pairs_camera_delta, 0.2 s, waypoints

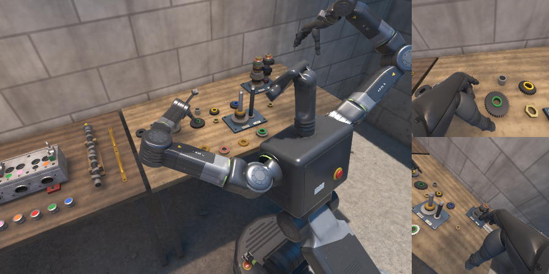R 437 -386 1078, 5 74 67, -58 -53 62, 96, tips 15 -12 123, 21 106 124, 4 106 125, -13 107 122, -28 104 102. L -85 -103 1260, 43 41 81, 65 48 -58, 69, tips 15 10 123, 15 -103 125, 6 -43 74, -10 -40 66, -22 -39 59. Base. Camera 842, -5 -74 -67

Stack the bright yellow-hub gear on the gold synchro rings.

R: position x=+0 y=+0 z=+1 | L: position x=-86 y=+24 z=+16 rotation rx=+0.1 ry=-3.6 rz=-2.7 grip=+1 thumb thumb_x=+0 thumb_y=+0 thumb_z=+0 index index_x=+0 index_y=-3 index_z=-1 middle middle_x=+0 middle_y=+0 middle_z=-1 ring ring_x=+0 ring_y=+0 ring_z=-1 little little_x=+0 little_y=+0 little_z=+0 | base forward=+0 left=+0 turn_left=+0.0
